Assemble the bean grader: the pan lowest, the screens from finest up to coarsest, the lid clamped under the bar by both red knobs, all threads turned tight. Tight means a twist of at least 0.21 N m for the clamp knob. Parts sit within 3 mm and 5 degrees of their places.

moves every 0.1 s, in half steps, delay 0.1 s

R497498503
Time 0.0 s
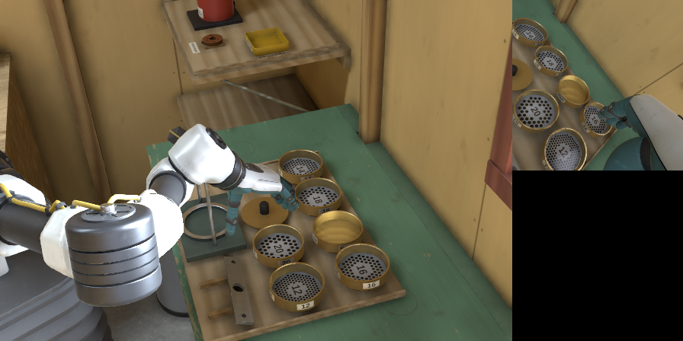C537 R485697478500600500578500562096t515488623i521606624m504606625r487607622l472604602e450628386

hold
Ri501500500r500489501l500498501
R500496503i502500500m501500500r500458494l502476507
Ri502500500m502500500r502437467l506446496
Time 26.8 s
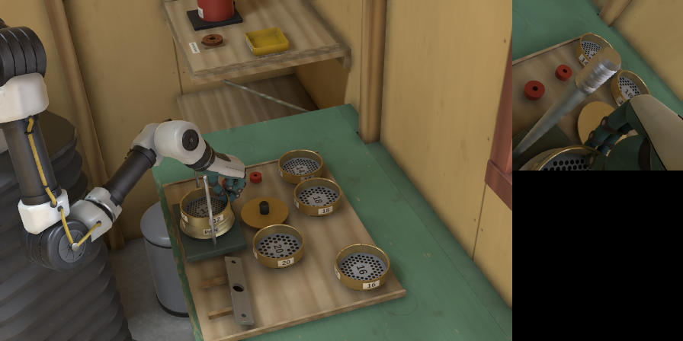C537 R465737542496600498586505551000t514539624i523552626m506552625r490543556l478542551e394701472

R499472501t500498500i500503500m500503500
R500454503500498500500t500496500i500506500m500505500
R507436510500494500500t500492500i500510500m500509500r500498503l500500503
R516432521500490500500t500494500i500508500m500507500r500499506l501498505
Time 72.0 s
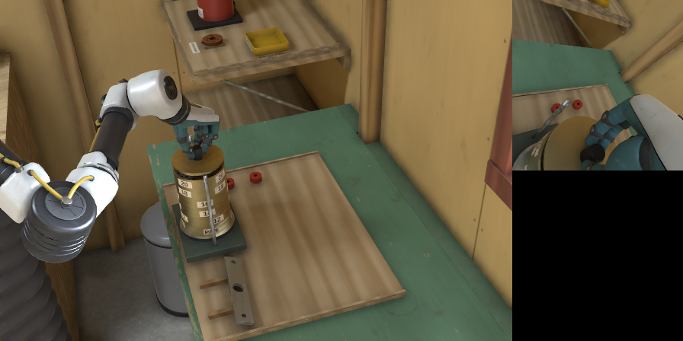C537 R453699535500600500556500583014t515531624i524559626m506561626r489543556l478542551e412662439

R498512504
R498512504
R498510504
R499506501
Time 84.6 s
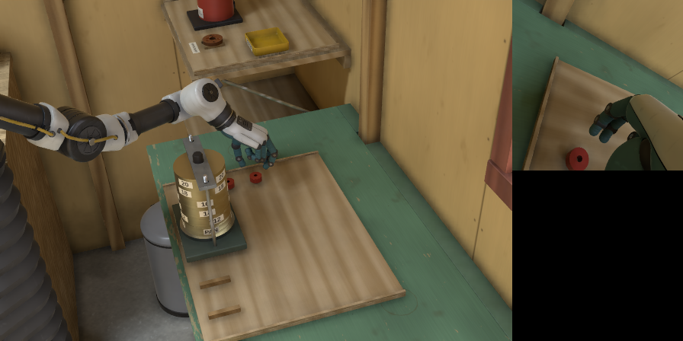C537 R480740578500600500600500493041t515518624i524575625m506575625r490541566l478539559e394680527

hold
hold
R499496496
hold
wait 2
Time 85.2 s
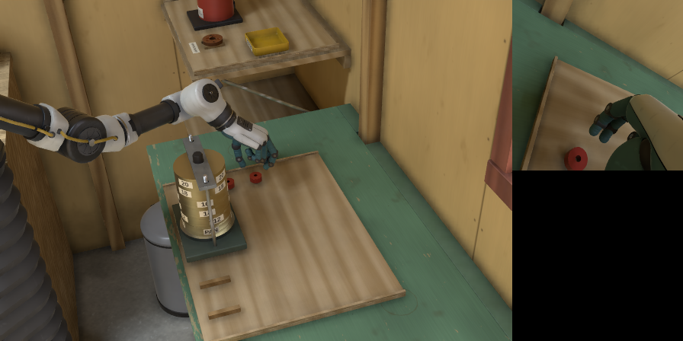C537 R480741577500600500600500493041t515518624i524575625m506575625r490541566l478539559e394681527

R496516501
R496536501t500505500i500496500m500495500
R496542501
R499536501503502500500t500505500i500496500m500495500
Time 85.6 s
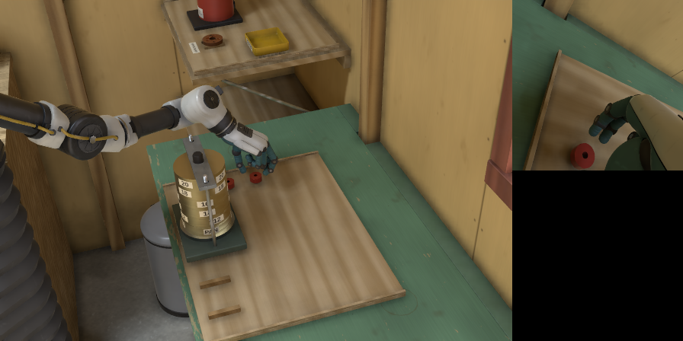C537 R480746577500600499600500493037t515520624i524573625m506572625r490541566l478539559e395679528

R497520500t500504500i500496500m500495500
Rt500504500i500496500m500495500
Rt500504500i500496500m500495500
Rt500504500i500496500m500495500
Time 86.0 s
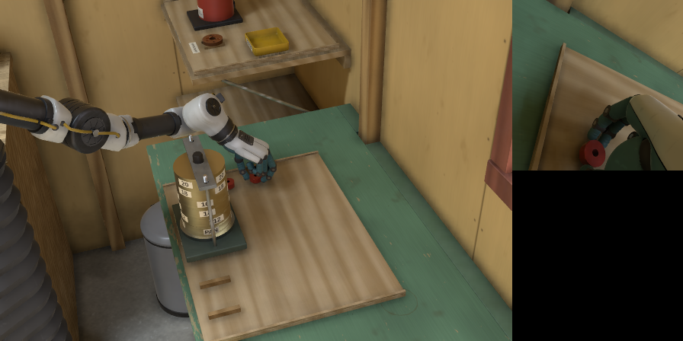C537 R480750578500600501600500492027t515525624i524568625m506566625r490541566l478539559e397677530

Rt499500500i500496500m501500500
Ri500496500
Rt500505499i500499500m500497499
R497496500t501512497i499498499m499494498r500500498l501500498
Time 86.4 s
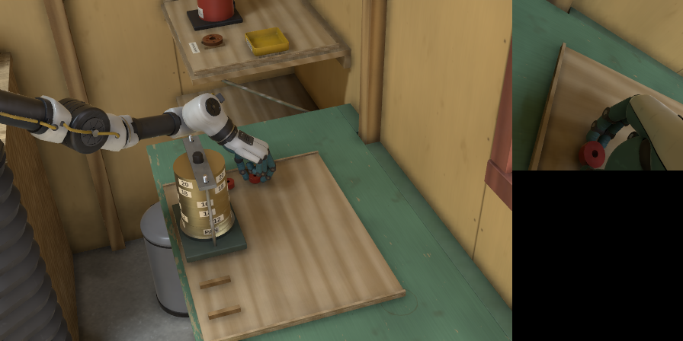C537 R480750578500600501600500492025t515525625i524564625m507566626r490541566l478539559e396677530

R497492500t502515496i499496498m499492497r500500497
R497486500m500493498l501500497
R497472500t501512497i499494498r500500497
R496454498500498500500i499494499r500500497l500500498
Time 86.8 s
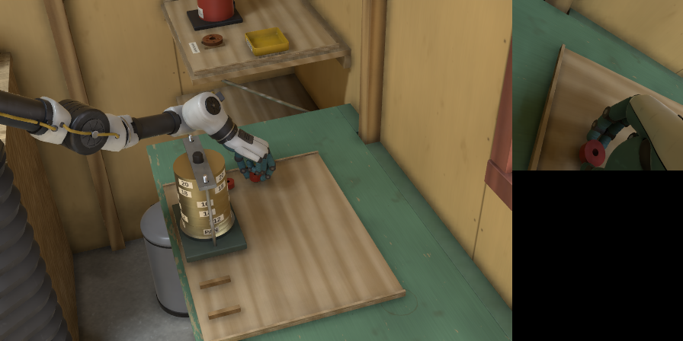C537 R480749578500600500600500492022t516528624i524565625m506565626r490541563l479539557e396677529

R490438495499492499500m500493497l500500498
R482430489499486499500r500500497l500500498
R474426483500480500500t500513497m500492497l500501498
R470422479500472500500t500515496i499493498r499500497l500501498
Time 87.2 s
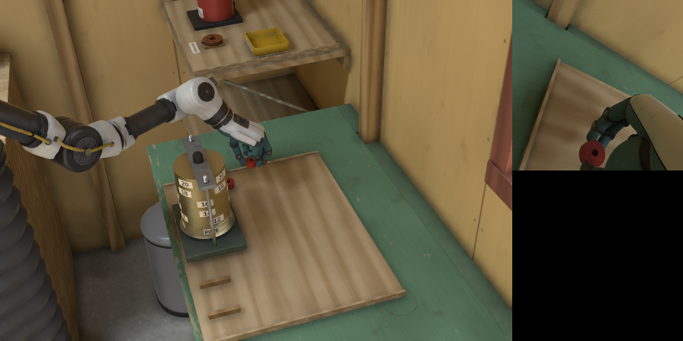C537 R478736576501600500600499500022t516527624i524565625m506565625r491541560l479540554e392684524

R466420477500468500500t500516496m499491497l500501498
R464416475500466500500t501517495i499492497m499491496r500501498l500501498
R463414474500464500500
R462412475499464501500i499493498r500501499l500501499
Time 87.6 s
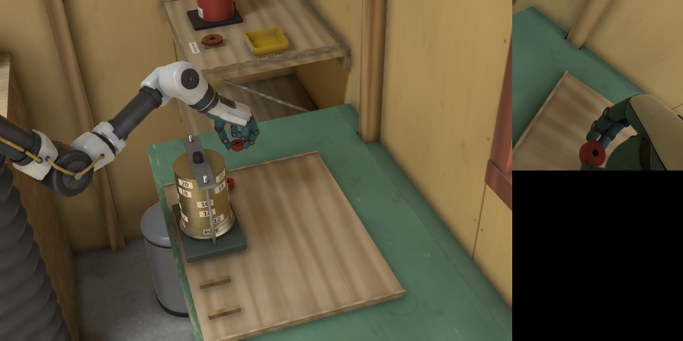C537 R471719570501600500597499524022t515528624i524564625m506564625r490541557l478541552e388691514

R459416472499464501500
R453424469500466500500m500491497r499501499
R447430465500466500500
R441436459501464501500
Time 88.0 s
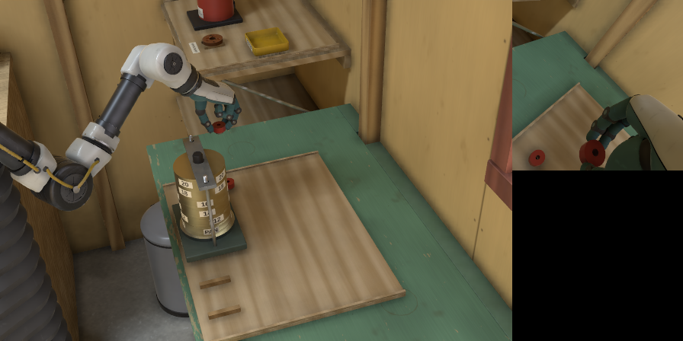C537 R461702564501600500587499549022t516528624i524565625m506565625r490542556l478542551e389694506

R441444459500466503500
R445454463499470501500
R457472474500478500500
R475496485501488501500
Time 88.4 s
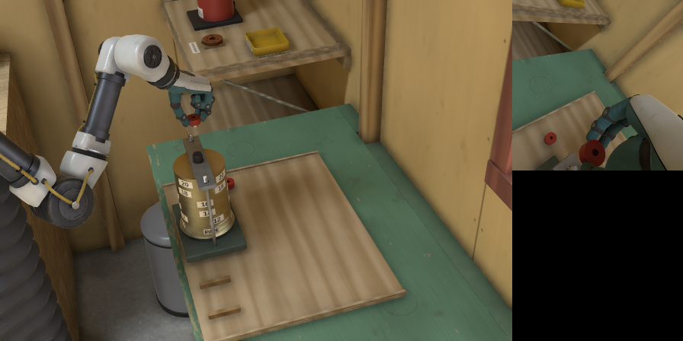C537 R450692555501600500573499569022t516528624i524565625m506565626r490542556l478542551e392695495

R489504494500494503500
R496502501
hold
hold
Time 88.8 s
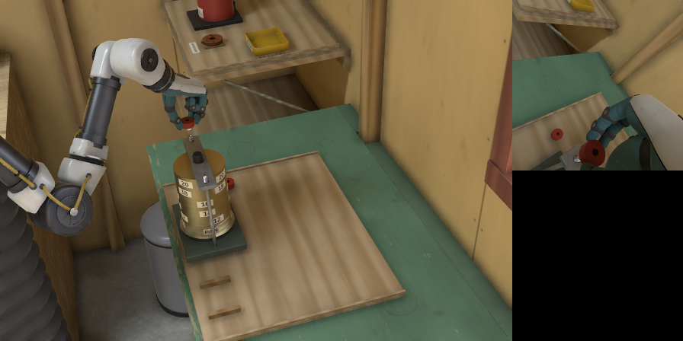C537 R447693554500600500570500572022t516528624i524565625m506565626r490542556l478542551e392696489

hold
R497496500
R499498499
R500508500500500497500
R503516500
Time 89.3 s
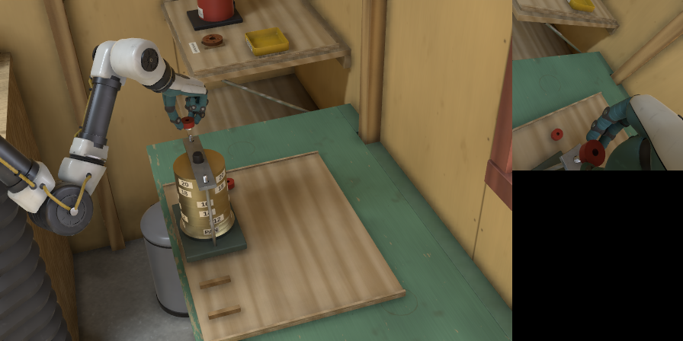C537 R448693554500600500570500571022t516528624i524565625m506565626r490542556l478542551e393695489

R500516500t500516496i498492498r500501499
R497512500
R497510503501500499500
R499508501
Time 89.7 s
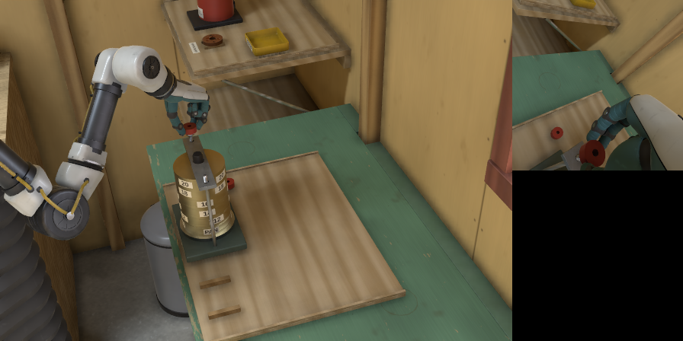C537 R448697553501600500570499572022t515527624i524564625m506564625r490543556l478542551e391697487

R497504500
hold
hold
R497494503
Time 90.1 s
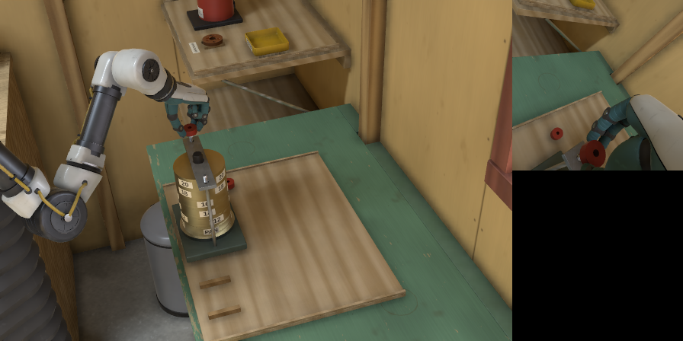C537 R448697553502600501570498572022t515527624i523564625m506564625r490543556l478542551e390697486

R496482501
R499474501
R499474501
R497482500
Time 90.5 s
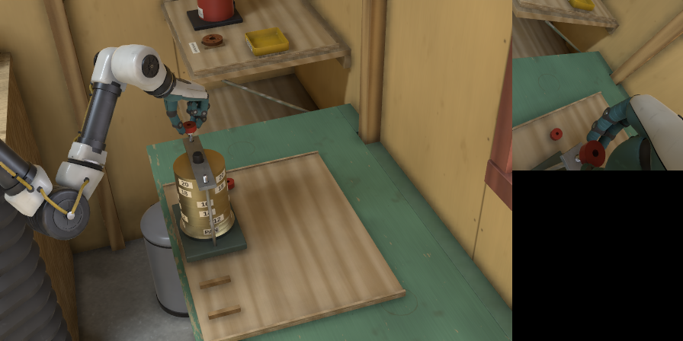C537 R448695553501600501570499572022t515527624i523564625m506564625r490543556l478542551e392696488

hold
hold
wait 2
R497496503
hold
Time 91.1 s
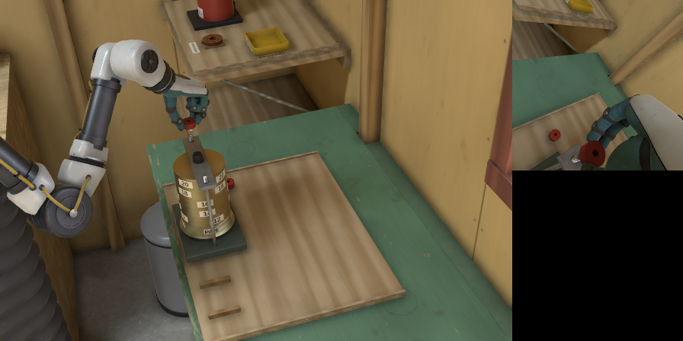C537 R448693553501600501570499572022t515527624i523564625m506564625r490543556l478542551e393696488

R497498503
R497498503
hold
hold
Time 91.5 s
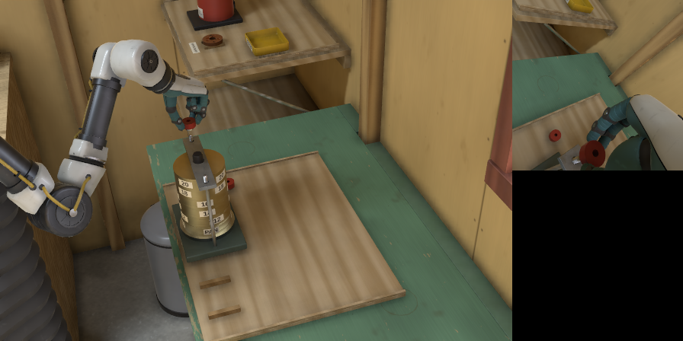C537 R448693554501600501570499572022t515527624i523564625m506564625r490543556l478542551e392696489

R499506501
R497514503497500500500
R496514501
R496510501500500500500
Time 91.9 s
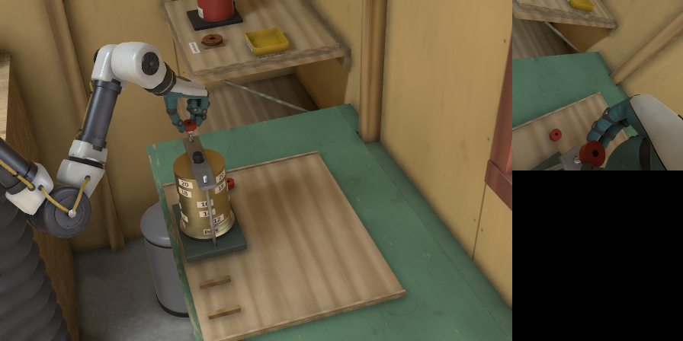C537 R448695554501600500570499572022t515527624i523564625m506564625r490543556l478542551e391696489

R497510500
R499510501
hold
R497500500
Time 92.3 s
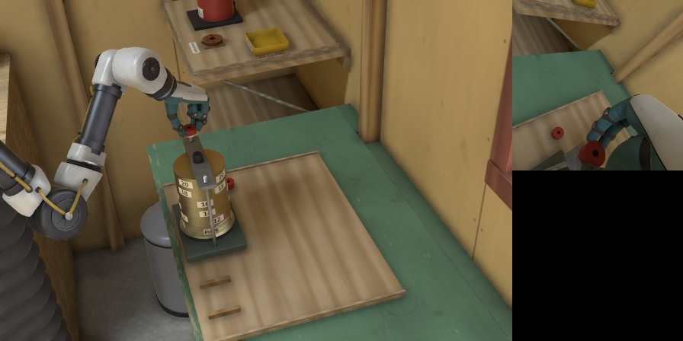C537 R448698554501600500570499572022t515527624i523564625m506564625r490543556l478542551e390697488

hold
hold
R497502503t500518495m500490496
R497508503t501520494i499491497
